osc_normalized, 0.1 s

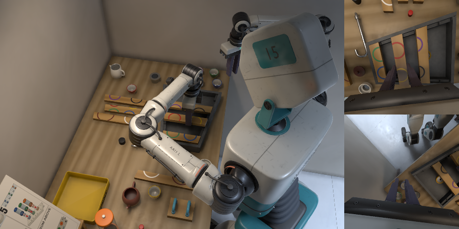R 410 -320 138, 0 0 -100, 33 94 0, 21. L 411 -38 69, 0 0 -100, 52 -86 0, 35. Base. Camera -119 640 1159, 43 -46 -78, -74 -67 -1

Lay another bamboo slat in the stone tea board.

[0.000, 0.000, 0.000, 0.000, 0.000, 0.000, 0.67, 0.002, 0.002, -0.014, 0.000, 0.000, 0.000, 0.60, 0.000, 0.000, 0.000]
